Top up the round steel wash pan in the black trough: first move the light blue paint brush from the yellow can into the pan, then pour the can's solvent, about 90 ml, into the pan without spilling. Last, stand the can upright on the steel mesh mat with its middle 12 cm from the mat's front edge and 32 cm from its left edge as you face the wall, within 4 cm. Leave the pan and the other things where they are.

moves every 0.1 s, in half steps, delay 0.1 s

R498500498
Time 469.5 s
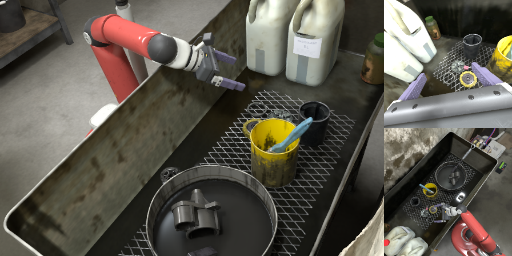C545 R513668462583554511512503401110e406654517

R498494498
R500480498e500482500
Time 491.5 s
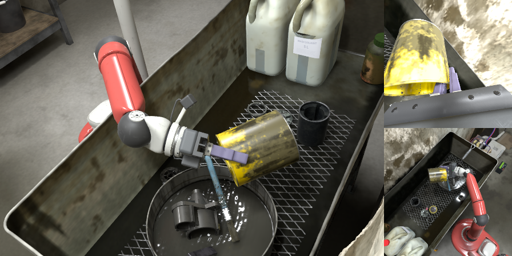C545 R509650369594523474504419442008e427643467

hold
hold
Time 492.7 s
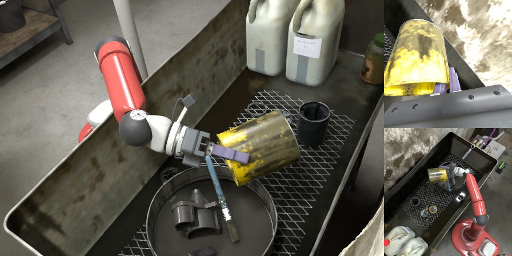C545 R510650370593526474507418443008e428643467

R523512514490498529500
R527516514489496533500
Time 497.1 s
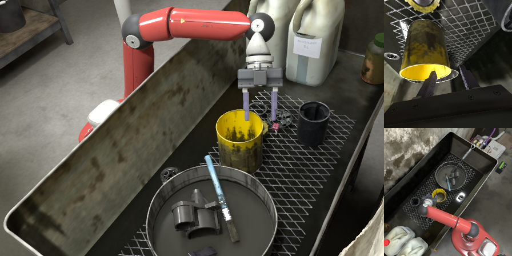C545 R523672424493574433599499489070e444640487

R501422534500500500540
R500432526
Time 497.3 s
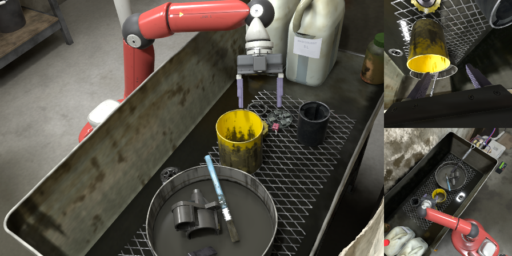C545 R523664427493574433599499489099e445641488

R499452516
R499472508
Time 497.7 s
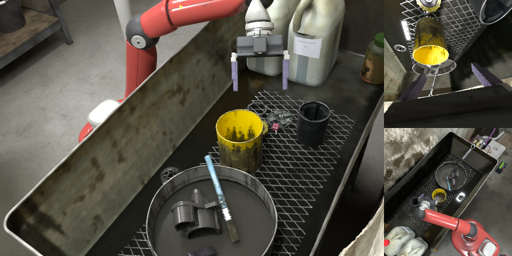C545 R523657430493574433599500489110e447641487

hold
hold
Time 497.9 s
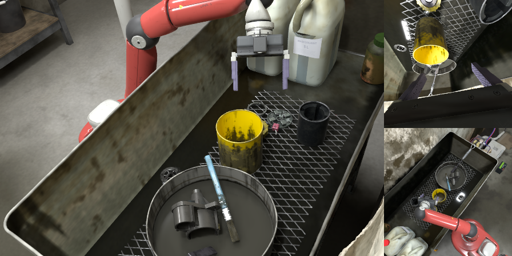C545 R523657430493574433599500489110e447641487

hold
R496498498
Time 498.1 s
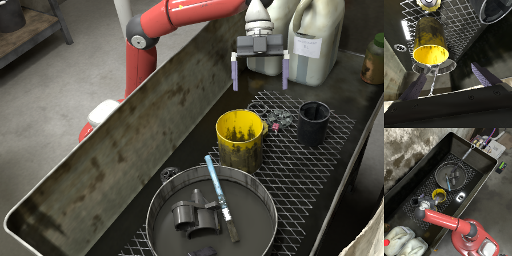C545 R523657430493574433599500489110e447641487

hold
hold
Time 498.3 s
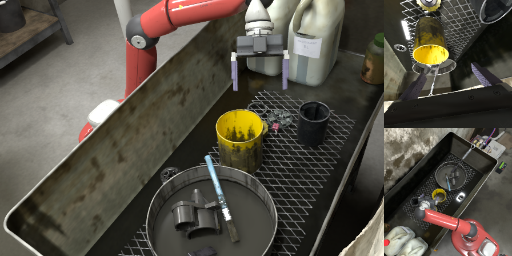C545 R523657429493574433599500489110e447641487

hold
hold
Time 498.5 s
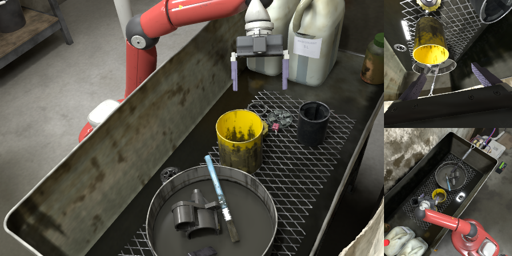C545 R523657429493574433599500489110e447641487

hold
hold
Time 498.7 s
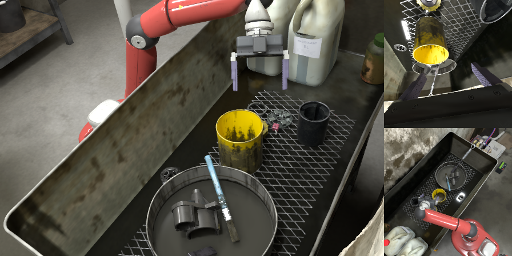C545 R523657429493574433599500489110e447641487

hold
hold
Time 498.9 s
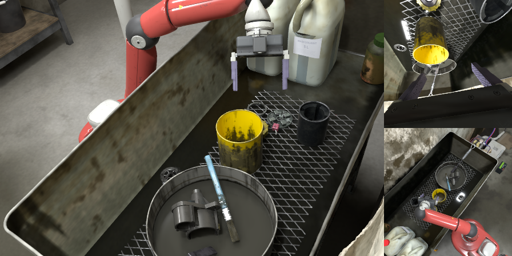C545 R523657429493574433599500489110e447641487

hold
hold
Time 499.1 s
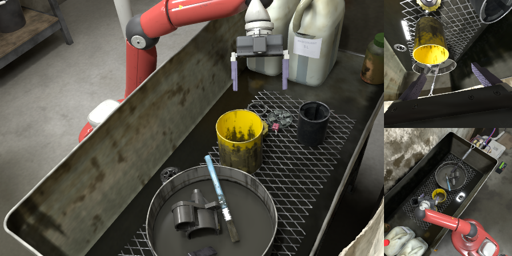C545 R523657429493574433599500489110e447641487

hold
hold
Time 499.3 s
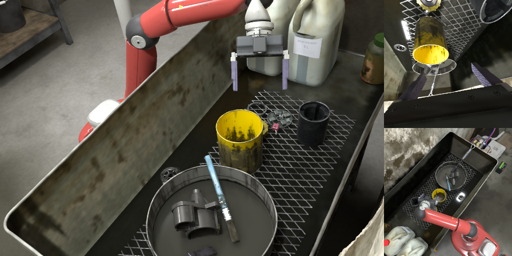C545 R523657429493574433599500489110e447641487

hold
hold
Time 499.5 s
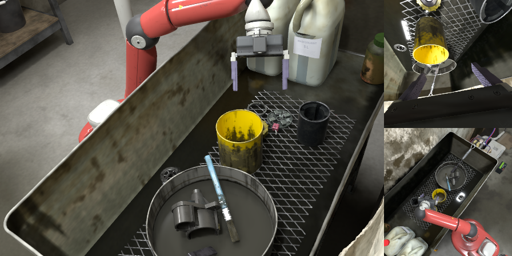C545 R523657429493574433599500489110e447641487

hold
hold
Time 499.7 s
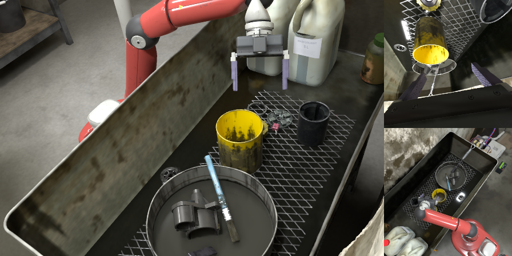C545 R523657429493574433599500489110e447641487

hold
hold
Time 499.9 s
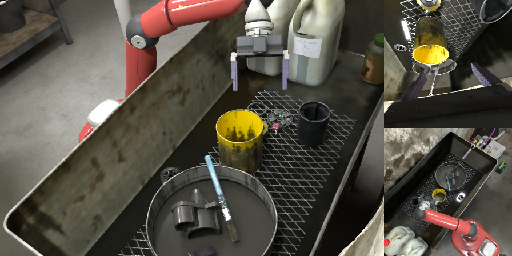C545 R523657429493574433599500489110e447641487

hold
hold
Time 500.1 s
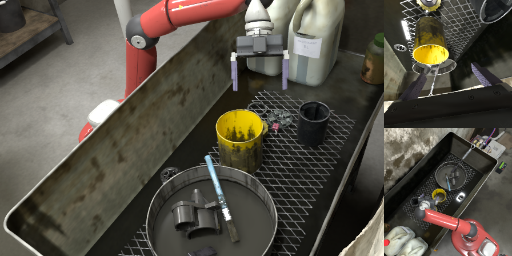C545 R523657429493574433599500489110e447641487

hold
hold
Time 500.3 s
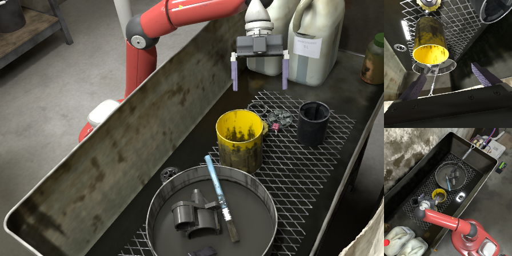C545 R523657429493574433599500489110e447641487

hold
hold
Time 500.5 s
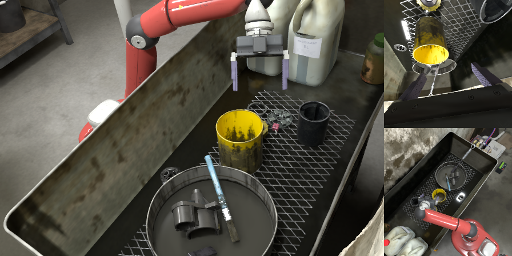C545 R523657429493574433599500489110e447641487

hold
hold
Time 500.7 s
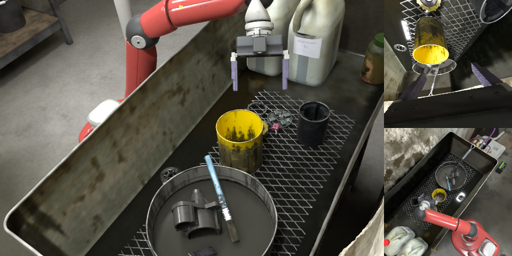C545 R523657429493574433599500489110e447641487

hold
hold
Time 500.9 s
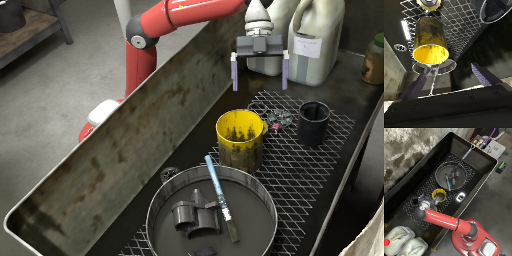C545 R523657429493574433599500489110e447641487

hold
hold
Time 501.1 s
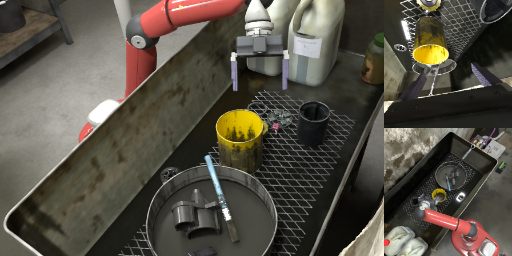C545 R523657429493574433599500489110e447641487

hold
hold
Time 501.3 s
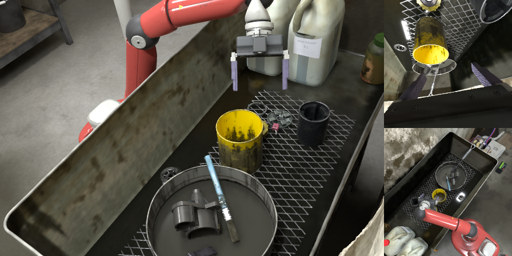C545 R523657429493574433599500489110e447641487

hold
hold
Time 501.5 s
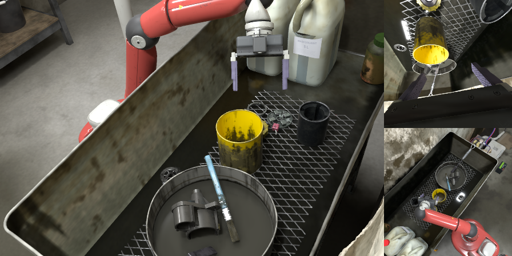C545 R523657429493574433599500489110e447641487

hold
hold
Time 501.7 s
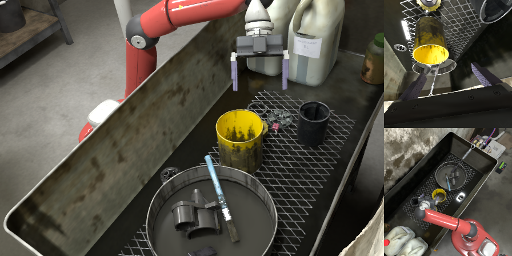C545 R523657429493574433599500489110e447641487

hold
hold
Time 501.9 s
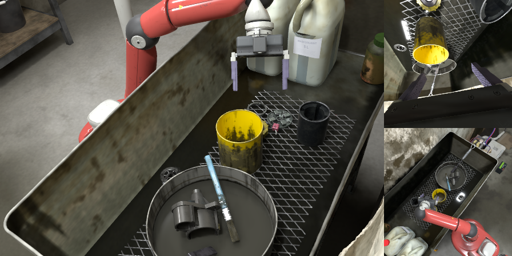C545 R523657429493574433599500489110e447641487

hold
hold
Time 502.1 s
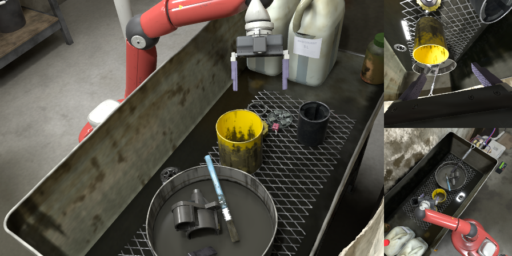C545 R523657429493574433599500489110e447641487

done
